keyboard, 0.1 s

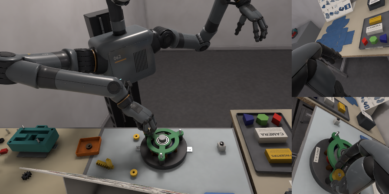R -69 587 589, 1 100 -1, 87 -1 -50, 24, tips 17 26 123, 25 67 124, 6 67 125, -13 40 66. L 438 383 945, 0 100 0, -53 0 85, 96, tips 17 13 122, 29 -106 123, 6 -107 125, -18 -107 121. Base. Camera 663, -7 58 81, 99 12 0

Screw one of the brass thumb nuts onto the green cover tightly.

R> f1 e2 x16 index 0 -4 0 middle 0 -4 0
